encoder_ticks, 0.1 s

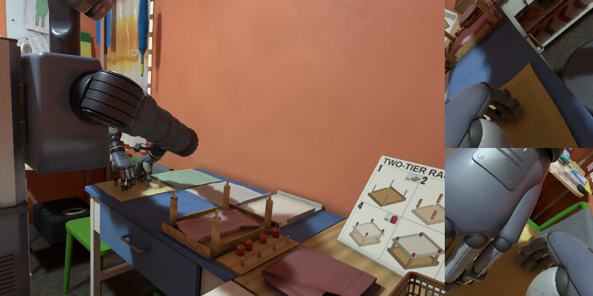R joints 66 -17 -89 52 83 -48 -26, 458 280 24, 0 0 -100, 1 100 0, 50, tips 14 14 124, 21 79 125, 4 79 125, -13 80 122, -28 82 109. L joints 62 80 -93 115 111 -47 -74, 348 281 23, 0 0 -100, 1 100 0, 50, tips 15 -14 124, 21 -79 125, 4 -79 125, -13 -79 121, -28 -82 109. Torso joints 673. Base. Camera -247 -877 432, 70 69 -18, 71 -70 7
2799,1851,1034,2638,2987,1506,1752,50,14,14,124,21,79,125,4,79,125,-13,80,122,-28,82,109,2757,2958,986,3358,3311,1512,1205,50,15,-14,124,21,-79,125,4,-79,125,-13,-79,121,-28,-82,109,673,0,0,2048

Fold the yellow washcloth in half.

2797,1851,1034,2634,2987,1507,1749,50,15,15,124,21,79,125,4,79,125,-12,79,122,-28,82,109,2753,2955,985,3356,3309,1517,1205,50,15,-15,124,21,-78,125,4,-79,125,-12,-79,121,-28,-82,109,673,0,0,2048
